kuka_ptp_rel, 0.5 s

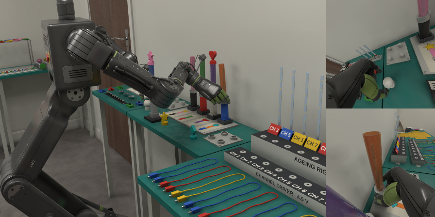R joints 51 14 -64 80 -4 -98 145, 627 -128 864, 66 9 -74, 14 -99 0, 19, tips 14 23 124, 16 70 126, 6 43 68, -10 40 61, -21 39 55. L joints 79 57 -111 128 30 -85 117, 405 261 825, 0 0 -100, -84 -54 0, 33, tips 15 -14 124, 15 -80 125, 6 -43 74, -10 -40 66, -22 -39 59. Torso joints 413. Base. Camera -183 -1518 1352, 34 89 -31, 93 -37 -6

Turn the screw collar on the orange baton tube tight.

R: PTP_REL {A1 0.13, A2 -0.31, A3 0.04, A4 -0.42, A5 -0.02, A6 -0.11, A7 0.14}
R: GRIP(24.3)
R: SET_thumb({thumb_x 0.1, thumb_y -2.8, thumb_z 0.1})
R: SET_index({index_x 0.3, index_y 3.0, index_z 0.2})
R: SET_middle({middle_x 0.0, middle_y 0.0, middle_z 1.8})
R: SET_ring({ring_x 0.2, ring_y -0.3, ring_z 1.8})
R: SET_little({little_x -0.6, little_y 0.1, little_z 2.3})
L: PTP_REL {A1 -0.01, A2 0.13, A3 -0.02, A4 -0.09, A5 -0.02, A6 0.21, A7 -0.09}
